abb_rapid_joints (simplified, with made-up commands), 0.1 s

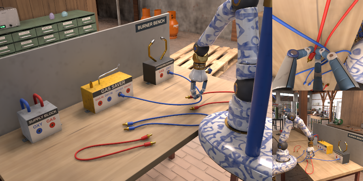R joints 43 12 29 134 -1 36 -162, 366 -65 60, 1 9 -100, -85 52 4, 5, tips 0 -20 147, 3 -1 148, -6 5 150. Torso joints 487. Base. Camera -431 975 743, 70 -57 -44, -65 -75 -6
MoveAbsJ [43.3,11.9,29.3,133.9,-1.1,36.3,-162.1], v10, fine, tool0;
g_MoveTo 4.7;
Set_thumb [0.0,-20.1,147.1];
Set_index [3.4,-1.0,147.5];
Set_middle [-5.8,4.7,149.7];
Set_torso [487.3];
Set_base [0.0,0.0,0.0];

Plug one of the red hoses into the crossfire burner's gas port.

MoveAbsJ [43.3,12.0,29.2,133.9,-1.2,36.3,-162.0], v10, fine, tool0;
g_MoveTo 10.8;
Set_thumb [0.0,-7.2,141.2];
Set_index [-14.7,-8.1,136.5];
Set_middle [14.2,-8.3,135.7];
Set_base [-0.1,0.0,0.0];
